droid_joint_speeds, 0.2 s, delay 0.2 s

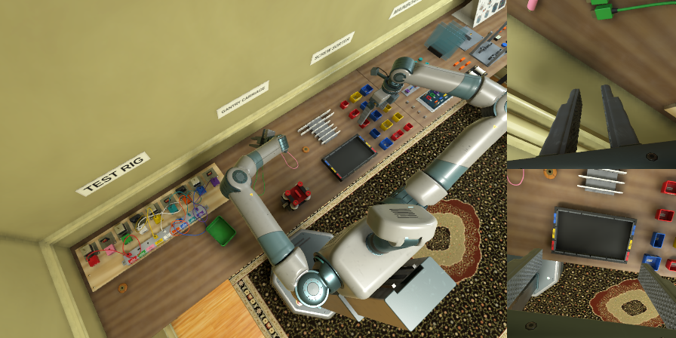R joints -5 124 15 113 124 -85 27, 438 -460 402, 0 0 -100, 0 -100 0, 128. L joints 95 3 -115 85 53 -72 -38, 760 -35 129, 65 13 -75, -58 72 -38, 27. Torso joints 695. Base. Camera 196 372 1353, 32 -24 -92, -59 -81 0

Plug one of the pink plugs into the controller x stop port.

[0.00, 0.00, 0.00, 0.00, 0.00, 0.00, 0.00, 0.00, -0.04, -0.37, -0.16, -0.50, 0.16, 0.44, -1.24, 0.79, 0.000, 0.000, 0.000, 0.00]
